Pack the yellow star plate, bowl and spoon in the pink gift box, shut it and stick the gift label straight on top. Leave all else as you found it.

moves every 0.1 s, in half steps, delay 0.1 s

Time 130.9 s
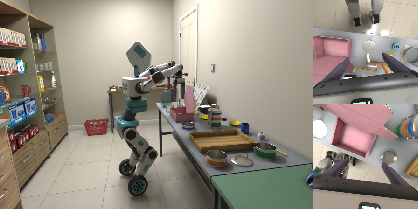C513 R547582675500600500540500408128e502531618 L540576763500600500460500592128e488526814

hold
R500494500 L500494500
R500482500e500482500 L500482500e500482500
R500466500e500464500 L500466500e500464500
R500454500e500454500 L500454500e500454500
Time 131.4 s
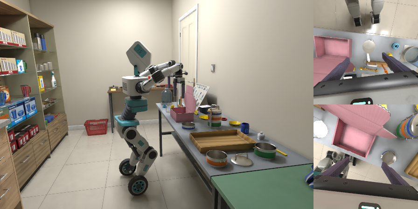C513 R548579675500600500540500408128e502529618 L540573763500600500460500592128e488524814

R500448500e498452502 L500448500e500454498
R500452500e498454502 L500452500e500456498
R500458500e500460500 L500458500e500458500
R500466500e502464498 L500466500e500460502
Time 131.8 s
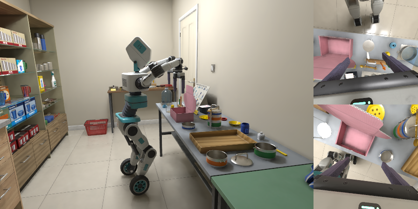C513 R547568675500600500540500408128e501519618 L540562763500600500460500592128e488514813

R500478500e502472498 L500478500e501470504
hold
R500500500 L500500500
hold
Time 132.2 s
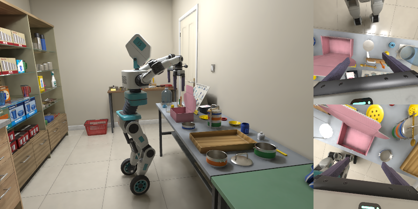C513 R547565675500600500540500408128e502513618 L540558763500600500460500592128e488508814

hold
hold
B497500498
B489500493
B476500485
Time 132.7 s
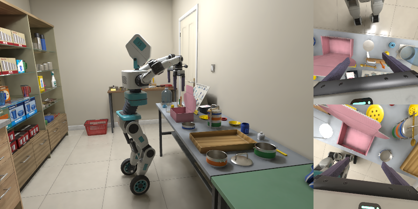C513 R547565675500600500540500408128e501513618 L540558763500600500460500592128e487508814

B462501476
B451501470
R495498497 B443502465
L500498498 B439502462
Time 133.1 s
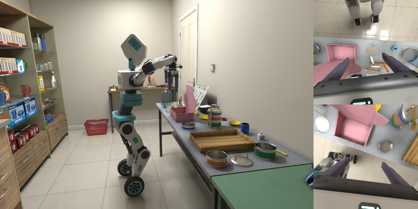C513 R529565662500600500534500406128e480513608 L528558750500600500466500594128e479508804

B439502461
B441502463
B447502467
B456502472
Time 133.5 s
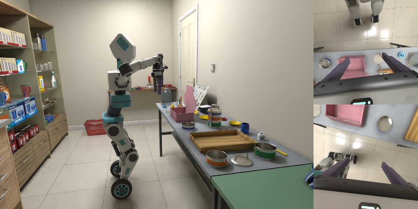C513 R495565642500600500523500403128e440514594 L504558729500600500477500597128e462508789

B467501479
B479500487
R504502501 L503502504 B493500494
B507500491
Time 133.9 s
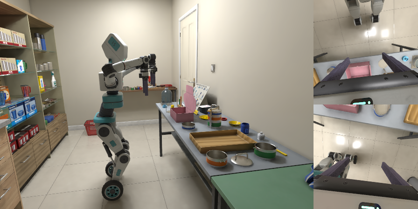C513 R474564632501600500516500401128e416514588 L489558719500600500484500599128e451508782

B520500481
L504502497 B531499467
L503502495 B541498455
R502500498 B549497445
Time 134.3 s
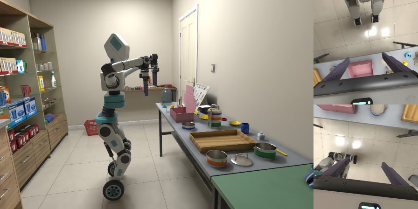C513 R477564629500600500510500401128e416513587 L496558715500600500489500599128e462508779

B556497437
R500500498 B561496432
B564496429
R500502498 B564496429
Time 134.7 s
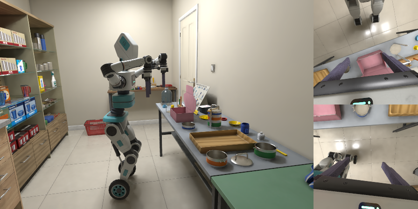C513 R483564613500600500492500400128e415514584 L518558694500600500508500600128e496508764

L500500498 B562496431
B557496436
B551497444
B542498453
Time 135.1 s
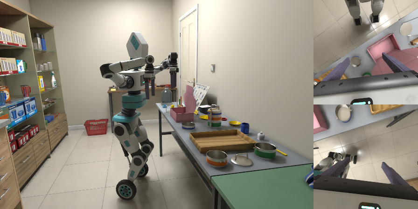C513 R486565595500600500471500404128e414514581 L538558667500600500528500596128e530508740

R500498502 B532499464
L498498502 B520499477
B508500491
R498498502 L499498504
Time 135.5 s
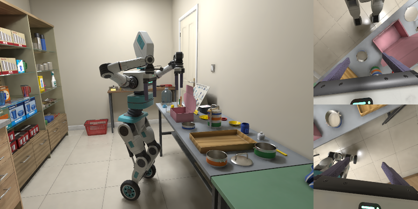C513 R487565585500600500461500408128e413514580 L546558650500600500539500592128e547508723

hold
hold
hold
hold
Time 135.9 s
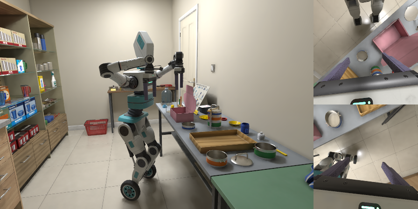C513 R487564586500600500460500408128e413513580 L546558651500600500539500592128e547508724

hold
L521504506498498500460
L547512512496496501460
L577520520494494501460
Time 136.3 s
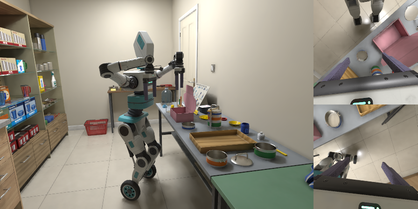C513 R487564585500600500460500408128e414513580 L547558651500600499539500592128e548509725

L599526528492492501500
L608530535490490502500
L609534539490490500460
L603540542490488500460
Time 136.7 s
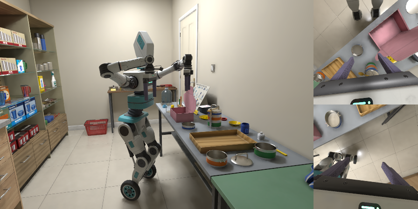C513 R487564585500600500460500408128e414513580 L567564657499600494533506594088e554514733

L598544547490488500460
L593548554490488500472
L588552559488488500500
L581558562488488500500
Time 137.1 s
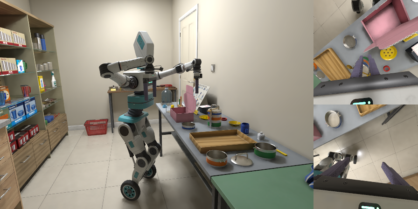C513 R487564585500600500460500408128e414513580 L589573668499599486525514596020e560522745

L574562568488486500500
L564564571488486500500
L555568575486486503500e502536579
L545570579486484503500e497536582
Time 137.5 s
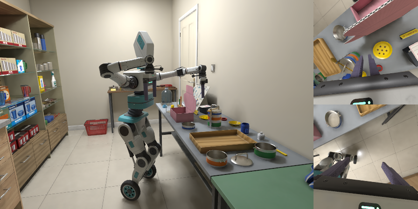C513 R487564585500600500460500408128e414513580 L605587683500597476515523596020e563531760

L538572582486484501500
L528574586484484501500
L518574586482482503500
L508572586482480503500
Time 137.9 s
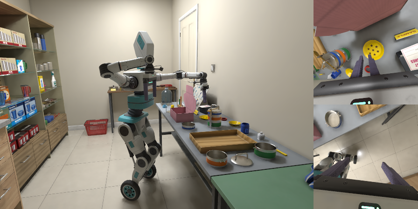C513 R487564585500600500460500408128e414513580 L613603701502594466503534594020e561541779

L499566584482480501500
L492552569484482501500
L492534546488488502500
L496516523494494501500
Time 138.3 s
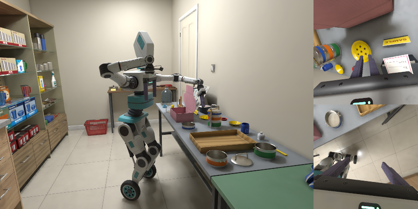C513 R487564586500600500460500408128e414513580 L613617718507589454490546588020e553549798

hold
L500500500
hold
L500502498
L501514494
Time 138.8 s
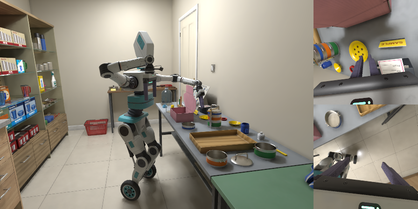C513 R487564585500600500460500408128e414513580 L613619721507587452487549586020e550550801

L504530487502500502500
L506550477
L504562469502498500500
L503558473502498500500
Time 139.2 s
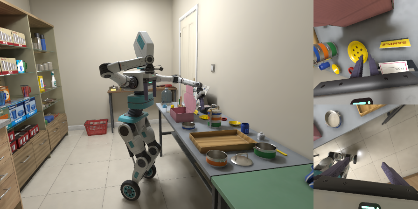C513 R487564585500600500460500408128e414513580 L614625718507588453487548587020e552552797

L504546479
L503534483
L502524487
L501514494
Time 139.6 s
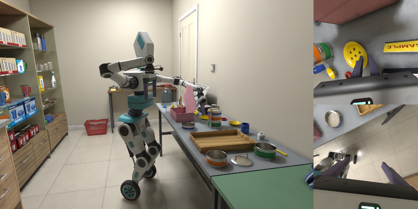C513 R487564585500600500460500408128e414513580 L614636713507588453486547587020e555557792

hold
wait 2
L500502500500500500480
hold
hold
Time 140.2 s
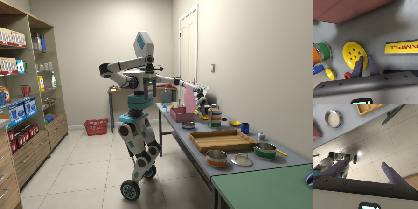C513 R487564585500600500460500408128e414513580 L615637712507588454486547587020e555557791

hold
hold
hold
L500488500
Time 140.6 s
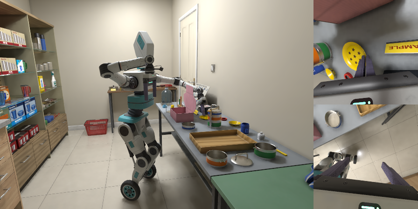C513 R487564585500600500460500408128e414513580 L615637712507588453486547587005e555557791

L500468500e503478504
L500442500
L500418502
L500402502
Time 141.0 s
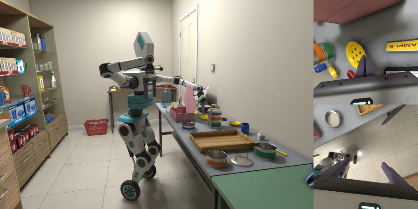C513 R487564585500600500460500408128e414513580 L615630712508588453486547587003e555554792

L502394498
L500394498
L500392500500496500500
L502388500498494500500
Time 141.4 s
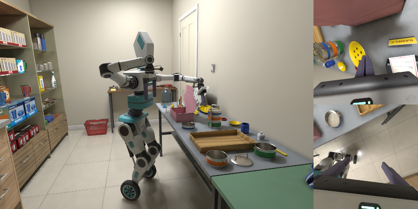C513 R487564585500600500460500408128e414513580 L615608712508588454486547587002e555546795

L502384500498492500500e498454500
L502382500500492500500
L500382500500490500500
L502382500498490500500
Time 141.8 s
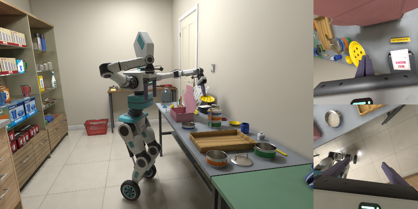C513 R487564585500600500460500408128e414513580 L615583712510588454481547586002e554536794

L502382500500490500500
L502382498500490500500
L502382500500490500500
L500398500498492500500e497448474
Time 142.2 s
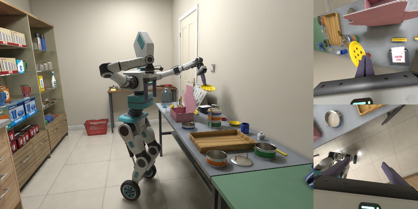C513 R487564585500600500460500408128e414513580 L615557712514588455474547584002e555526790

L500426500500494498500
L502456500500496498500
hold
hold
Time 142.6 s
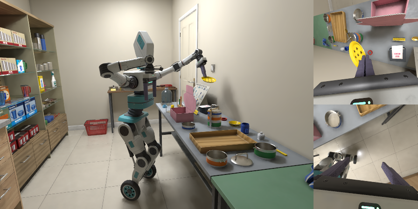C513 R487564585500600500460500408128e414513580 L615540712516588455470547583002e555518785

hold
hold
B499500500
B492500494
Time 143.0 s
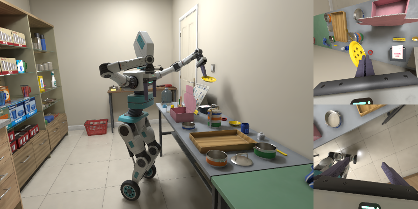C513 R487564585500600500460500408128e414513580 L615540712516588455470548583002e555518785

B481500484
B467501473
R494498501 L494494499 B455501464
R494498501 B446502457
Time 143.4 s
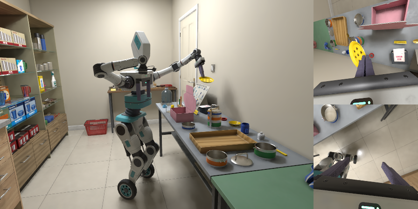C513 R471565588500600500455500411128e401513585 L607540707513588454475548584002e551518783

B441503452
L498498500 B438503450
B439503450
B444502454
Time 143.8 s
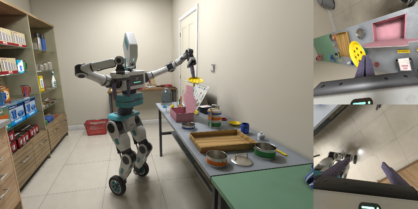C513 R429564598500600500443500418128e362514604 L581540696507588453488548587002e538518780

B451502460
B461501468
B473501477
L504502499 B486501488
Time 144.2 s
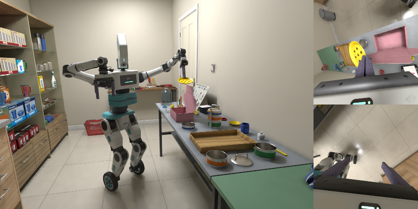C513 R399564611501600500434500425128e330514626 L561539691502588452498548588002e527518778

R506502497 L506504501
hold
hold
L498498498
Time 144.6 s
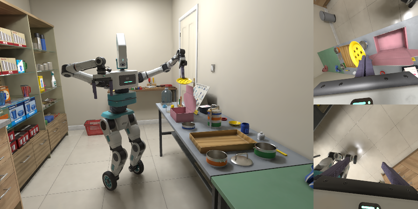C513 R397565612500600500433500426128e325513630 L560540690501588452499548588002e526518779

hold
hold
L500504502
L493522507500498500500
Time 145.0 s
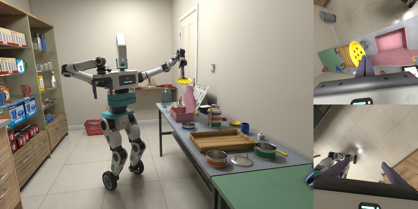C513 R396564612500600500433500426128e325513630 L559540690501588452499548588002e526518778

L488546514
L482578524498496500500
L480606532498494500500
L481618538500492502500
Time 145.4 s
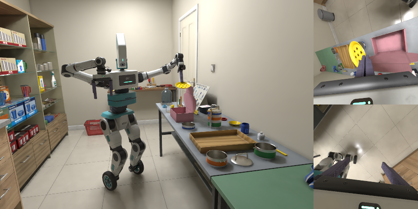C513 R396565612500600500433500426128e325513630 L556553694503588452497548588002e526523786

L483618538500492502500
L487618537500492502500
L491618540500492500500e482536558
L497616541500494500500e480530555
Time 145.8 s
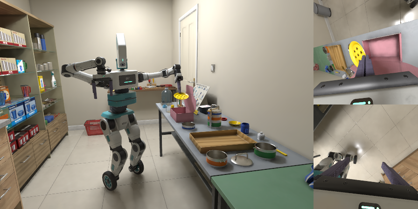C513 R396564612500600500433500426128e325513630 L553579702505588452491548587002e525535802

L499610541498494500500e480528546
L500588535500494500500
L501560526500496500500
L500530512
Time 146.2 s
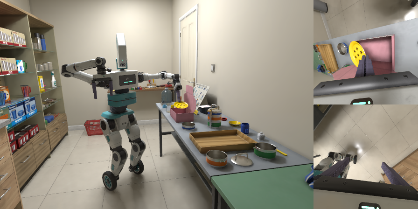C513 R396564612500600500433500426128e325513630 L553601710508587452487549586002e520541812

hold
L500500500
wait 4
L502498498
hold
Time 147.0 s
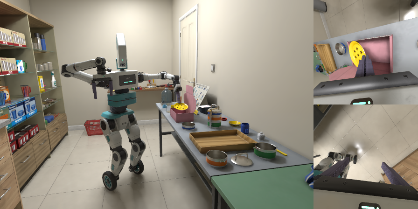C513 R396564612500600500433500426128e325513630 L553603711508587452487549586002e520542813

hold
hold
L511522504
L521548504
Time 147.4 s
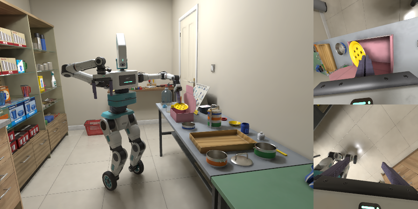C513 R396564612500600500433500426128e325513630 L553603711508587452487549586002e520542813

L519576505
L511592502
L504596501
L500590500
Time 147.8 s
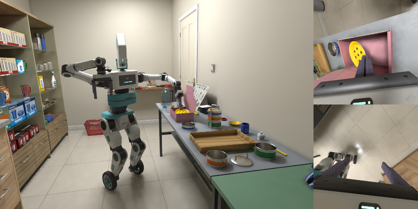C513 R396564612500600500433500426128e325513630 L557621712507587452486549586002e521545811

L500566500
L500544500
L498536502e504500491
L498530502502500502510e506502487
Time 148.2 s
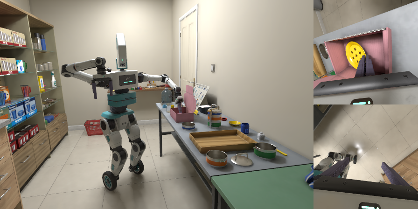C513 R396564612500600500433500426128e325513630 L557634712508587451487549586004e522550809

L500516500502500502509
hold
hold
hold
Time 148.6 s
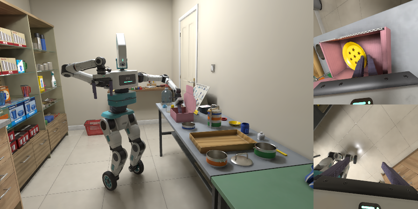C513 R396565612500600500433500426128e325513630 L556637712507587452486549586013e522550807

hold
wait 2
L500482510
L496458523
L495430538
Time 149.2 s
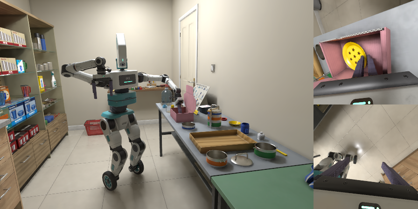C513 R396565612500600500433500426128e325513630 L556635713507588452486548586013e522549808

L493410548
L492402554500500500500
L492402554502498500500
L498400553504490501500
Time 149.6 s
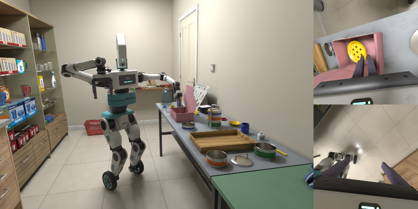C513 R396564612500600500433500426128e325513630 L555617722508587452486549586013e515544820

L506396552509482504500
L515394550515474503500
L523392549517468503500
L535394548519462503500
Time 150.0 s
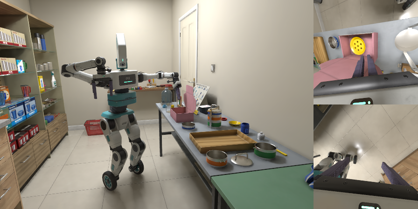C513 R396564612500600500433500426128e325513630 L556595734513590459475543587013e510542826

L550400548519460505500
L573420543521456504500e542472439
L594446535523452504500e547466424
L608488523523454504500e543468417
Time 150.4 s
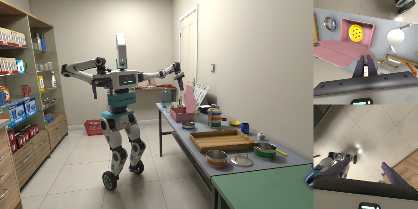C513 R396564612500600500433500426128e325513630 L567574744520595477449530580013e516538819

L608524510521462502500e539482415
L586536502514472499500e528492432
L557534500510482498500
L531518500
